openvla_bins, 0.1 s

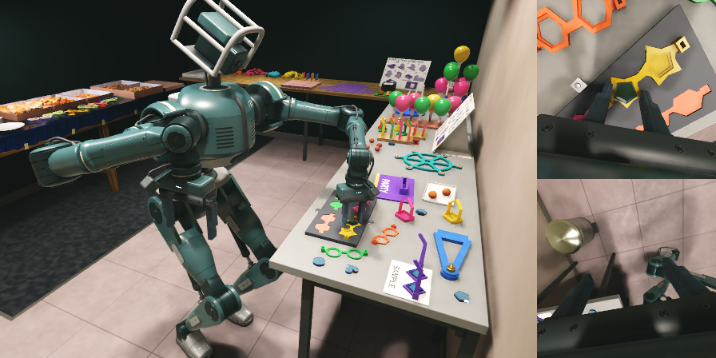R -169 104 792, -1 91 42, -90 -19 39, 100. L 269 128 1174, 0 91 41, -98 8 -17, 40. Base. Camera 1349, 1 -91 -42

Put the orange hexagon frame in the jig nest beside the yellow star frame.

128 128 128 128 128 128 231 130 122 120 128 122 125 61 128 128 128
